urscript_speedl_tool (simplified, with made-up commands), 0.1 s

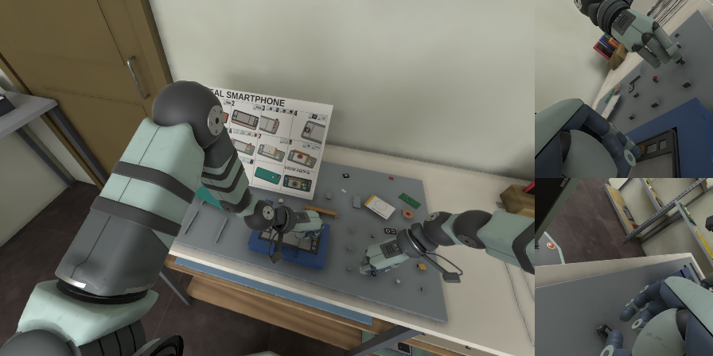R 270 614 233, -1 100 1, -99 -1 -13, 6, tips 15 26 90, 15 53 91, 6 37 62, -9 34 55. L 126 588 319, 29 95 8, -92 30 -24, 0, tips 18 -37 67, 15 -39 104, 5 -36 62, -8 -33 56. Base. Head 22 48. Camera 645, 0 74 67, 100 0 0

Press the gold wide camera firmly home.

right: speedl(in_tool([0.013, -0.002, 0.020, 0.04, 0.04, -0.04]), a=5)
right: rq_move(237)
right: set_thumb([0.000, 0.000, 0.000])
right: set_index([0.000, 0.000, 0.000])
right: set_middle([0.000, 0.000, 0.000])
right: set_ring([0.000, 0.000, 0.000])
left: speedl(in_tool([0.000, 0.006, 0.010, 0.00, 0.00, 0.00]), a=5)
left: rq_move(255)
left: set_thumb([0.000, 0.000, 0.000])
left: set_index([-0.001, -0.012, 0.004])
left: set_middle([0.000, 0.000, 0.000])
left: set_ring([0.000, 0.000, 0.000])
set_base([0.000, 0.000, 0.00])
set_head([0.00, 0.00])
